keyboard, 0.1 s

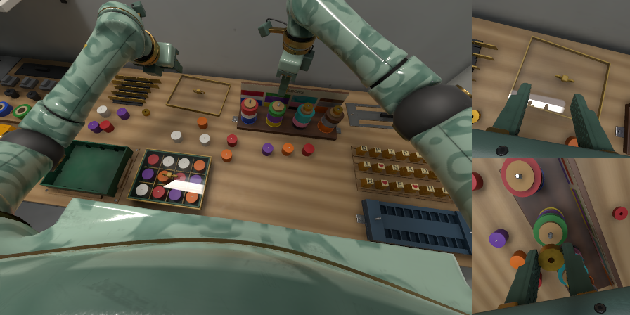R 137 397 415, -1 100 -1, 36 1 93, 27. L -199 387 486, 9 82 57, 99 -1 -14, 47. Base. Camera 569, 0 90 43, 100 0 0

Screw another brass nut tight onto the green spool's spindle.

R> f5 x10
